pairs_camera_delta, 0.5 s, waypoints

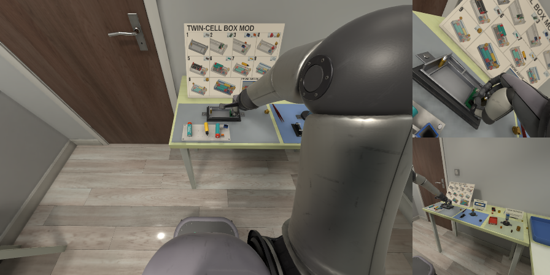R 120 -113 610, -7 51 85, 7 -85 52, 1, tips 16 28 90, 16 47 91, 5 37 53, -9 36 47. Base. Camera 455, 0 -58 -82

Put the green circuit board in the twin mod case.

position x=+0 y=+3 z=+4 rotation rx=-0.1 ry=+4.9 rz=-3.5 grip=-1 thumb thumb_x=+1 thumb_y=+6 thumb_z=-3 index index_x=+1 index_y=-6 index_z=-3 middle middle_x=+0 middle_y=+0 middle_z=+0 ring ring_x=+0 ring_y=+0 ring_z=+0 | base forward=+0 left=+0 turn_left=+0.0
